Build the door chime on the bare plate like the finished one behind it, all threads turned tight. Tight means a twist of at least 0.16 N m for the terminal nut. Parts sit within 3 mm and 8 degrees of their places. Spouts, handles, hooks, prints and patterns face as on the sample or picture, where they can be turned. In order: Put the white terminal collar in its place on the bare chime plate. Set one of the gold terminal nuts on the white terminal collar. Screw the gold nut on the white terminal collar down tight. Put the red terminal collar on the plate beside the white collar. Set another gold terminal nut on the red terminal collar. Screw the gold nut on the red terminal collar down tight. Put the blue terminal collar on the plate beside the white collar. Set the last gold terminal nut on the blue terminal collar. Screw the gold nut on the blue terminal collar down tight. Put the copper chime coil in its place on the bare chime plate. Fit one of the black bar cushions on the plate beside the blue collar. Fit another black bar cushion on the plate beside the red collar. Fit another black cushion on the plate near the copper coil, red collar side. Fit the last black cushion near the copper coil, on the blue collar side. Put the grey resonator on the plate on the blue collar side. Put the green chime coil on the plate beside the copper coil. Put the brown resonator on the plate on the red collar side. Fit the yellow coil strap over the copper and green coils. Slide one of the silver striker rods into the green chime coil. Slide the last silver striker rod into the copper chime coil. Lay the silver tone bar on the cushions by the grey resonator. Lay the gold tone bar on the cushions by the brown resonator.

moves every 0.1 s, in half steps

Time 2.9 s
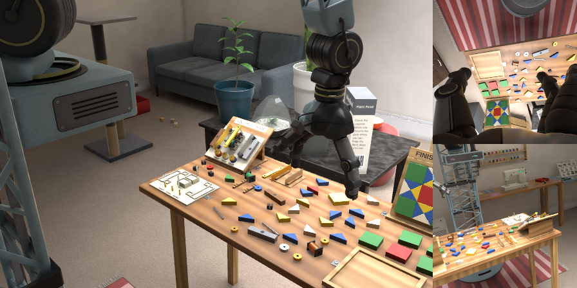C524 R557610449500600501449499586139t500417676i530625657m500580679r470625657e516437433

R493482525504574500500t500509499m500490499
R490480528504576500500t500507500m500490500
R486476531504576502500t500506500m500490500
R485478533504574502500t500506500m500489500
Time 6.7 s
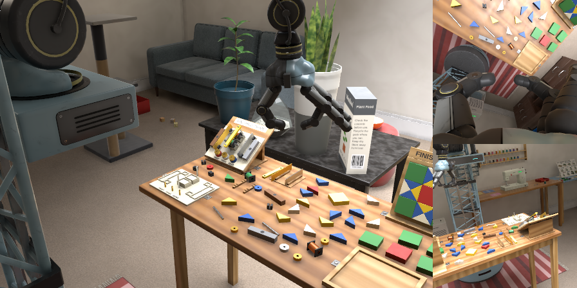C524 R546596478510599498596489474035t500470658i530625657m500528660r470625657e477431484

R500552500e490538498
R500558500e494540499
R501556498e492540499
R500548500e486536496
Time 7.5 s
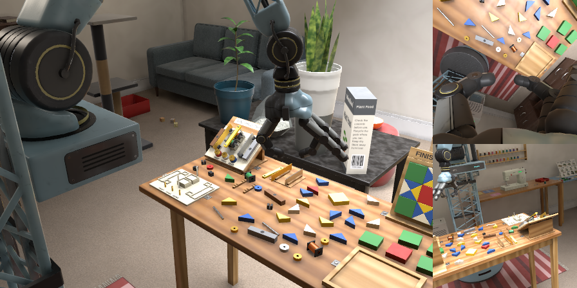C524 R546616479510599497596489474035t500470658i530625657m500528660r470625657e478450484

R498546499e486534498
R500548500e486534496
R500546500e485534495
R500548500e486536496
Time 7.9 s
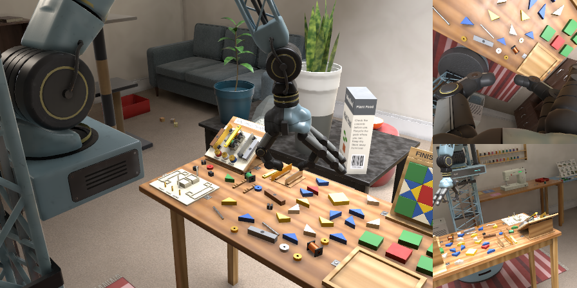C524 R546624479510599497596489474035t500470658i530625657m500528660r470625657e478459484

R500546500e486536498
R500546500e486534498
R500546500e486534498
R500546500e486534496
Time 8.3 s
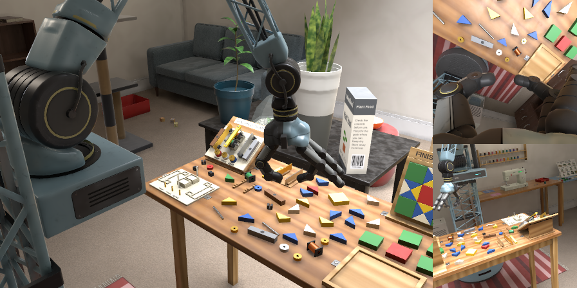C524 R546633479510599497596489474035t500470658i530625657m500528660r470625657e478468484

R501544498e484534497
R500548500e486534496
R500548500e486536496
R500548500e486536498
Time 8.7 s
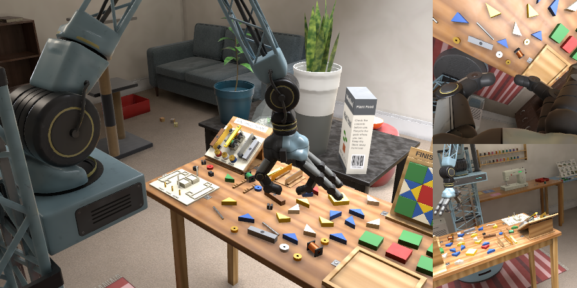C524 R546642479510599497596489474035t500470658i530625657m500528660r470625657e478477484

R500546500e486536498
R498546499e486534498
R501546498e486534496
R501546498e486534496
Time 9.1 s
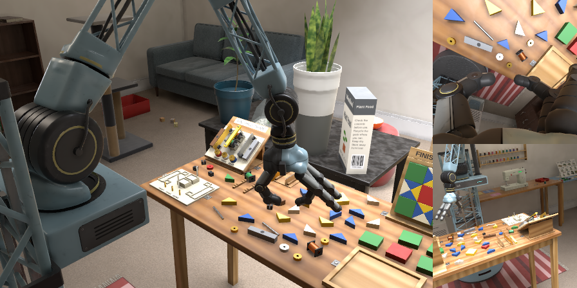C524 R546651478510599497596489474035t500470658i530625657m500528660r470625657e478485484

R500544500e484534497
R500546500e484534497
R500548500e486536498
R501548498e488536497
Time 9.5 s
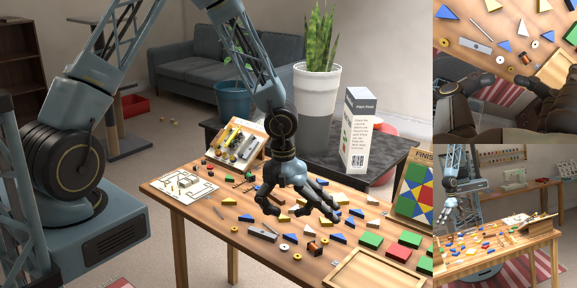C524 R546659479510599497596489474035t500470658i530625657m500528660r470625657e478494484

R500546500e486534498
R500546500e486534496
R500546500e484534497
R500548500e486536496
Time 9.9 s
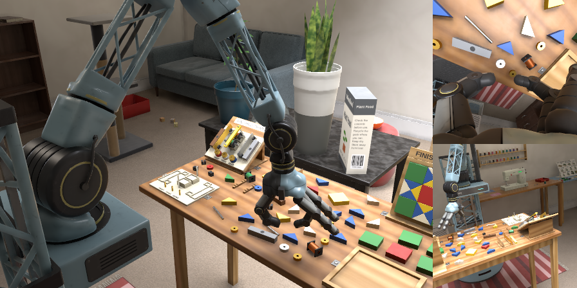C524 R546669478510599497596489474035t500470658i530625657m500528660r470625657e478503484

R500548500e486536498
R500548500e486536498
R500544500e482534496
R500536500e478530495
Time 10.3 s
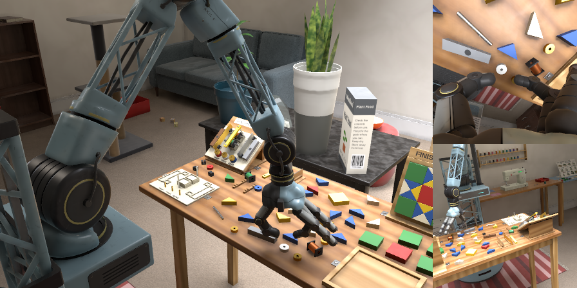C524 R546678479510599498596489474035t500470658i530625657m500528660r470625657e478512484

R501528498e477522497
R501522498e482512496
R500516500e486504498
R500508500e488496497
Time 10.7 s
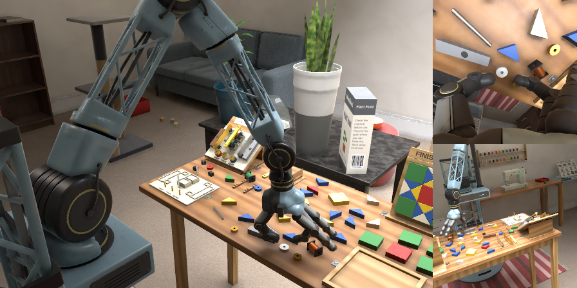C524 R546681479510599498596489474035t500470658i530625657m500528660r470625657e477517484

Re487492499
hold
hold
hold
R494518499
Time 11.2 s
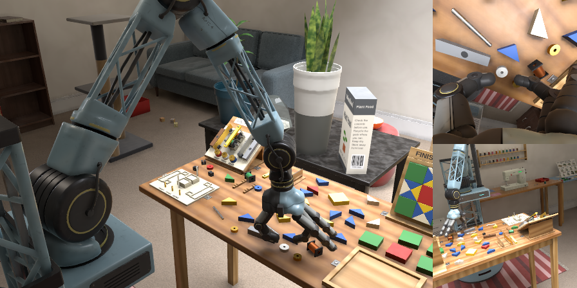C524 R546681478510599497596489474035t500470658i530625657m500528660r470625657e477517484

R487532499499502502500
R487538499
R494534499500500500500
R498522499
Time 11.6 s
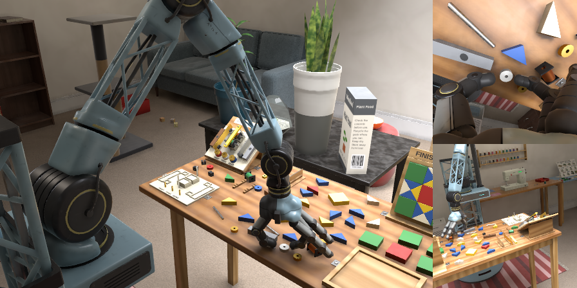C524 R544687478510599497596490474035t500470658i530625657m500528660r470625657e480520485

hold
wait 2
Rt500499501
R501504498t500504501m500497500
Rt500505501m500495500
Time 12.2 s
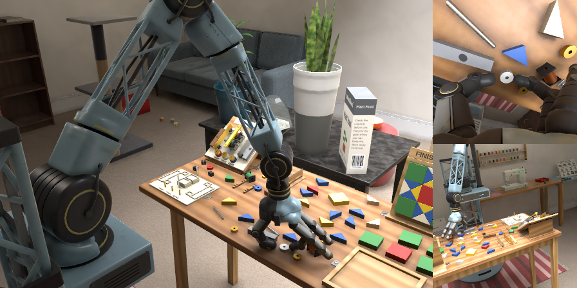C524 R544687478510600497596490474033t500471657i530625657m500527660r470625657e481520485

Rm500495500
Rt500503500m500495500
Rt500502500m500495500
Rt500502500m500495500
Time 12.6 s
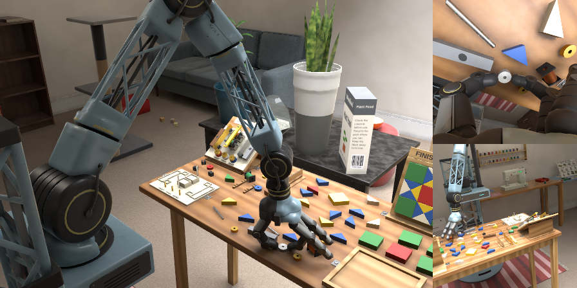C524 R544687478510599497596490474023t500475658i530625657m500521660r470625657e481520485

Rt500498500m500499500
Rt500500499i500496503m500498498r500496503
Ri500493506r500493506
Rt500502500i500493506m500497499r500493506
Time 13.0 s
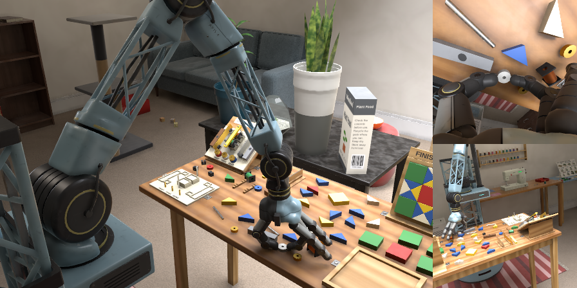C524 R544687478510599497596490474022t500475657i530620661m500520659r470620661e481520485

R500504500i500494505r500494505
Ri500493505r500493505
Ri500494504r500494504
hold
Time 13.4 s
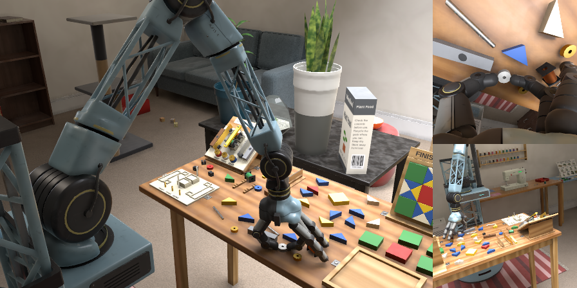C524 R544687478510599497596490474021t500475657i530613666m500520660r470613666e481520485

Ri500498502r500498502e490488487
Re499482473
Re502480466
Re505480465
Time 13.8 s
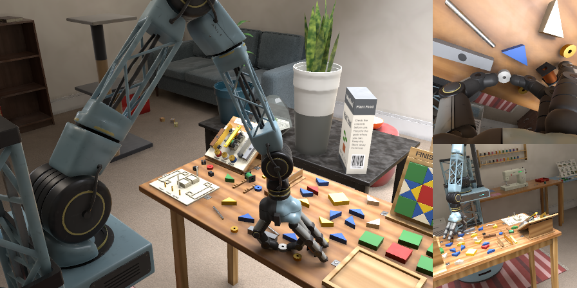C524 R544687478510599497596490474021t500475657i530612668m500520660r470612668e483519481

Ri500501499r500501499e502482466
Re503482469
Re501482468
Ri500499501r500499501e501484468
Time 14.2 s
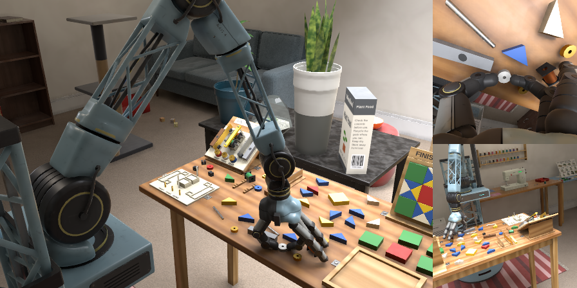C524 R544687478510599497596490474021t500476657i530612667m500520660r470612667e486517475

Re501484468
R500502500e499484473
R500500500i500501499r500501499e494484480
R500496500e486484483
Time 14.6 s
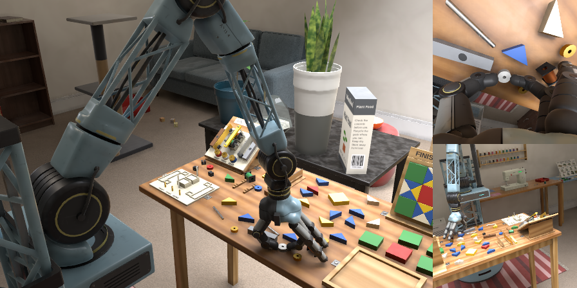C524 R544687478510599497596490474021t500475658i530611668m500520660r470611668e488516471

R500492500
R499480502t500502499i500499500m500497499r500499500
R496464505i500498501r500498501
R474456524
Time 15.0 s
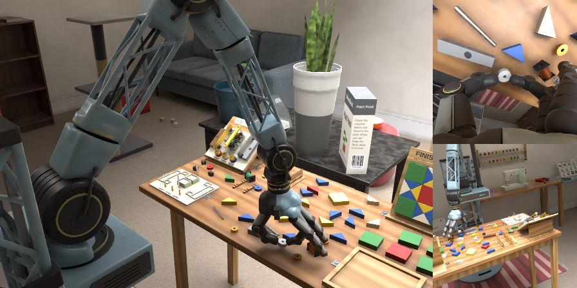C524 R543681479510599497596490474020t500476658i530611668m500519660r470611668e485514469

R447462551
R421476575
R412488586
R408494589
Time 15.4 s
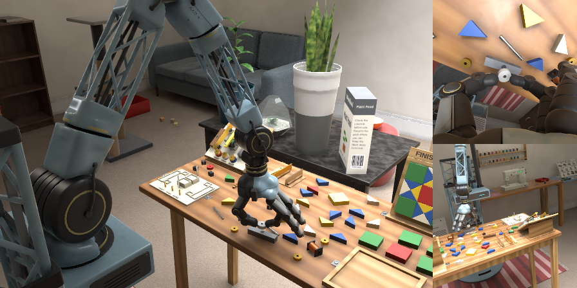C524 R528676494510599497596489474020t500476657i530611668m500519660r470611668e471509475

R408496590
R407496588
R407494588
R407496588
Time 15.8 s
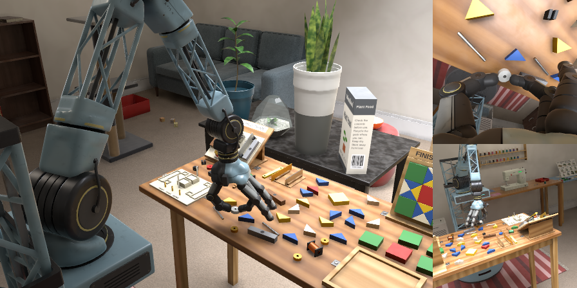C524 R509675511510599497596489474020t500476657i530611668m500519660r470611668e455508484

R407498588
R407500588e437492514
R409502589e460492502
R409504589e478492495
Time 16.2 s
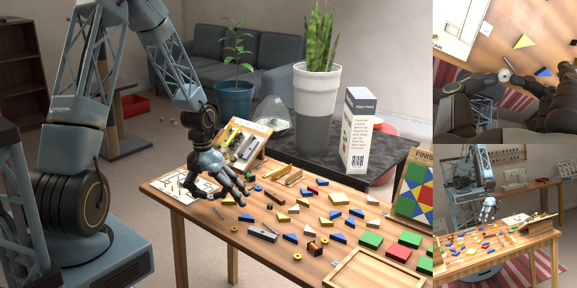C524 R490675529511599497596489474020t500476657i530610668m500519660r470610668e443508489

R409506589e489496495
R407504588e496498498
R409504589501498503500e497502503
R412506586e499506508
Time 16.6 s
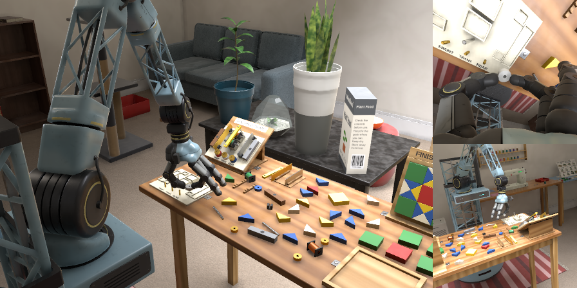C524 R472675547510599497596489475020t500476657i530610668m500519660r470610668e441510493

R414508580e501508512
R431514563e503510512
R455522543e505512513
R478524521e503506508
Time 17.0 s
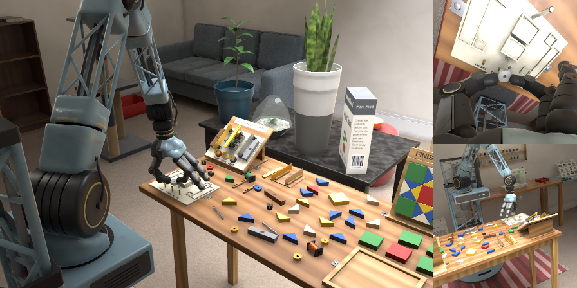C524 R459678558510599497596489475020t500476657i530610668m500519660r470610668e441514498

Re502498496
R499506502
hold
hold
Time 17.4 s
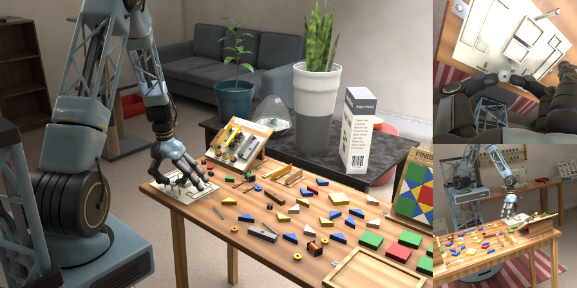C524 R459679559510599497596490475020t500476657i530610668m500519660r470610668e442515500

hold
Re512488483
Re521490481
Re526490481
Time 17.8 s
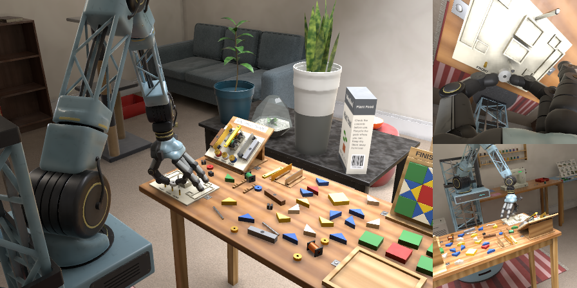C524 R459679559510599497596490475020t500476657i530610668m500519660r470610668e444515499

Re528490482
Re529490480
Re529492480
R500502500501500498500e521492481
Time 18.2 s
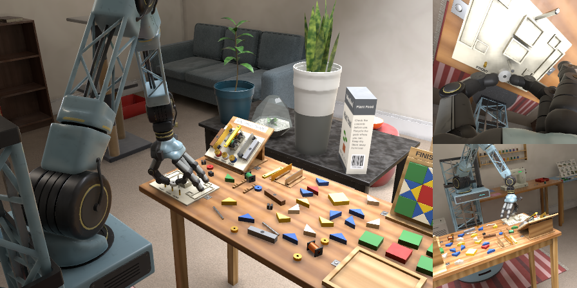C524 R459679559510599497596490475020t500476657i530610668m500519660r470610668e449515498

R496502498499500493500e494490489
R493502497497502488500e466490498
R491504496496502483500e454490501
R493504497496500483500e458490501
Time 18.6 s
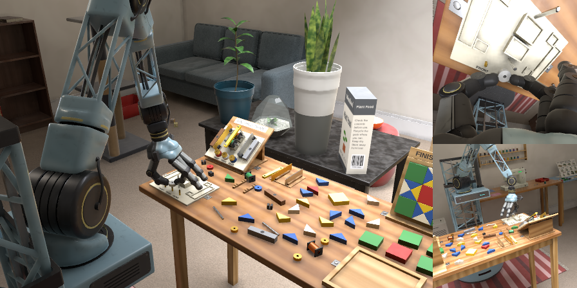C524 R458679558518598496595481474020t500476657i530610668m500519660r470610668e445516499

R496506498e475492498
R498510499500500496500e489494495
R500514500
R500518500
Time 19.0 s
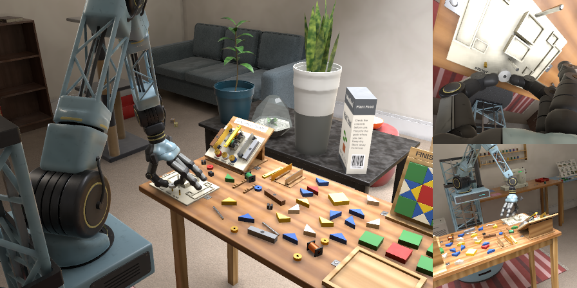C524 R458681558522598495594478474020t500476657i530610668m500519660r470610668e442517501

R500518500
R500520500
R501518498e508498497
R500518500e512498497
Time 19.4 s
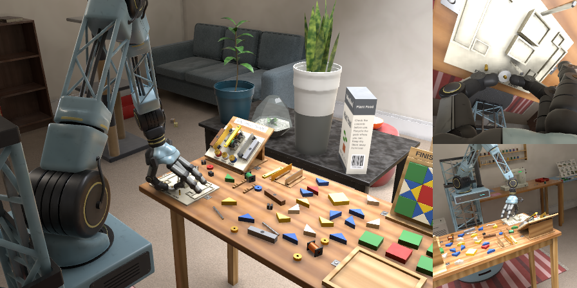C524 R458684558522598495594478475020t500476657i530610668m500519660r470610668e442519504

hold
hold
hold
Rt500501500m500498499
R500502500t500499500m500500499
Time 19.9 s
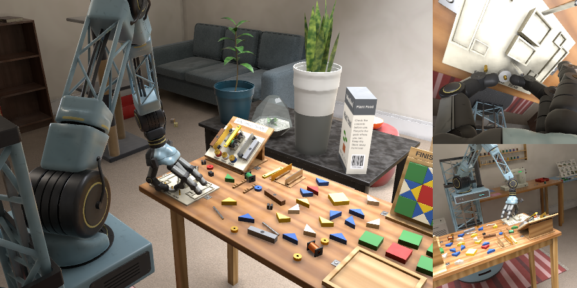C524 R458685558521598495594478474020t500476657i530610668m500520660r470610668e444519504

Rm500501500
hold
Rt500498500m500502500
Rt500497500m500503500
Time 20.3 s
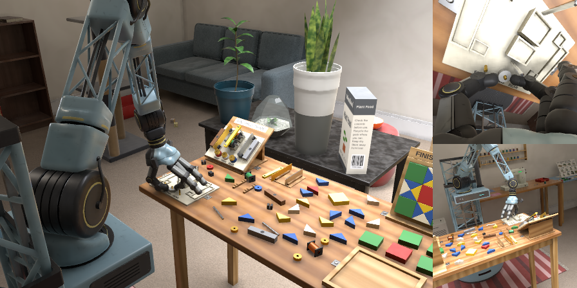C524 R458685558521598495594478474022t500475657i530610668m500520660r470610668e443519504

Rt500493501i500502499m500506500r500502499
Rt500493501i500508495r500508495
Rt500493501i500510492m500504500r500510492
Ri500509493r500509493
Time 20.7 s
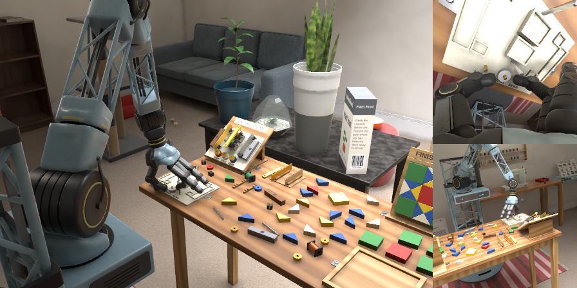C524 R458685558521598495594478474032t500470657i530619662m500526660r470619662e443519504

Ri500505496r500505496
Rt500497502
Ri500504496r500504496
R495496491t500501501m500499500
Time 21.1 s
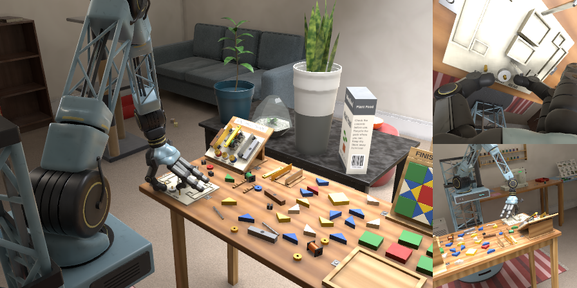C524 R458684558521598495594478474035t500468657i530621660m500527660r470621660e444519504

R486484476t500503500i500500499m500497499r500500499
R498474455500506500500i500499501r500499501
R530472432502520505500i500499501r500499501
R565480417503530508500t500502501i500505496m500501501r500505496
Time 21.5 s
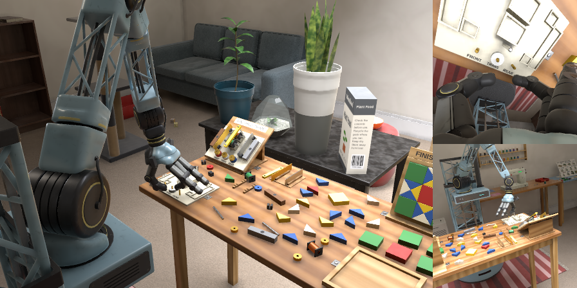C524 R460679548519598495592480467030t500471657i530619662m500524659r470619662e443514498

R585486411502534510500e558460423
R591490413503534508500i500505495r500505495e562468424
R592494414503534508500i500504496r500504496
R593496414503534508500i500504496r500504496
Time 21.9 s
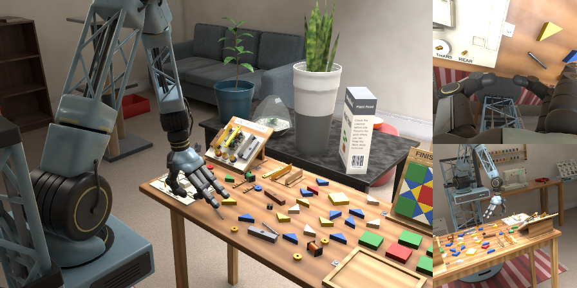C524 R478677531512599494583486445030t500472658i530621661m500525660r470621661e455508485

R593500412503534508500i500503497r500503497
R593504412506534507500
R590506415506534507500
R585508417506534507500i500503497r500503497
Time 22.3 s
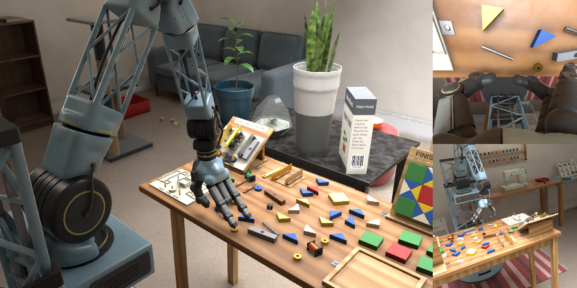C524 R496677513505600495568493427030t500472658i530619662m500525660r470619662e467506474

R582512423504532506500i500503497r500503497
R571516433503524503500i500503497r500503497
R551522453502512501500i500506494r500503497
R530520472r500503497
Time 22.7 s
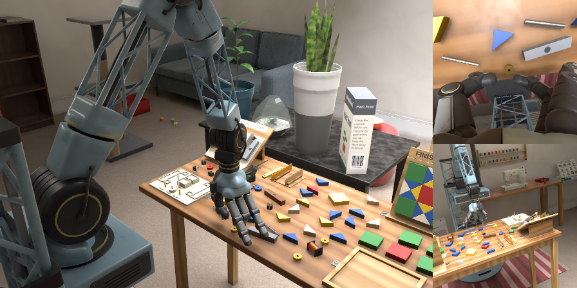C524 R508680501502600497557497418030t500472658i530618663m500525660r470617664e477508466

R513512486
hold
Rr500506495
Rr500506495
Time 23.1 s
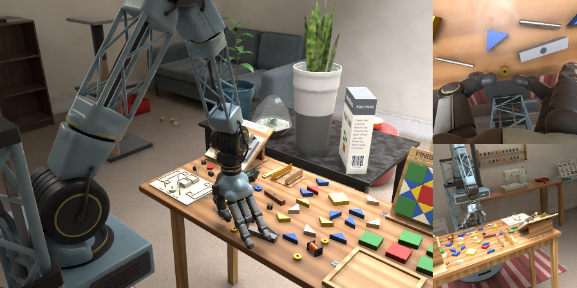C524 R509681500502600497557496418030t500472658i530619662m500525660r470617664e478508466

R499504502
R500516504r500505496
R499530506r500505496
R500538504r500505496
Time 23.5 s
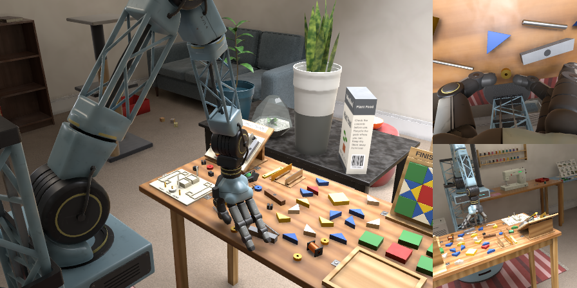C524 R509685501502600497557496418030t500472658i530619662m500525660r470622660e480510469

R499532502r500504496
R500522500
R500510500r500503497
Rr500505496
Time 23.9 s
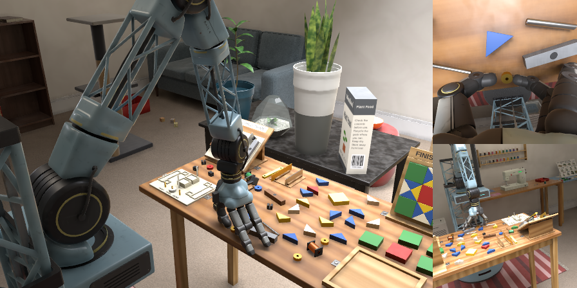C524 R509688501502600497557496418030t500472658i530619662m500526660r470621660e482513472

Rt500499500
Rr500502498
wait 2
Rt500503501m500497500
Rt500505501m500495500
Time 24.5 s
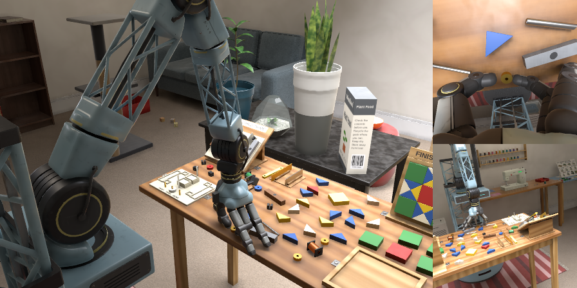C524 R509688501502600497557496418028t500473658i530619662m500524660r470625657e482513472

Rt500505500m500495500
Rt500504500m500495500
Rt500503500m500495500
Rt500498500m500499500
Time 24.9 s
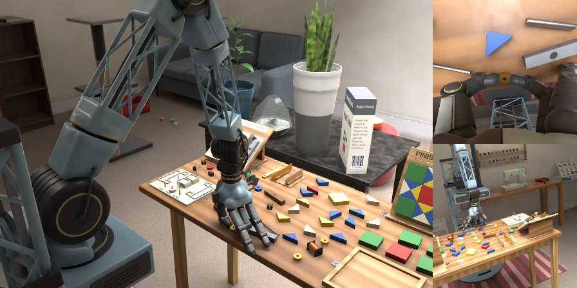C524 R509688501502600497557496418020t500477658i530619662m500520661r470625657e482513472

Rt500499499i500504496m500497498r500497502
Rt500500499i500501499r500493506
Rt500502499i500499500m500496498r500493506
Rt500502500i500499501m500497499r500492506
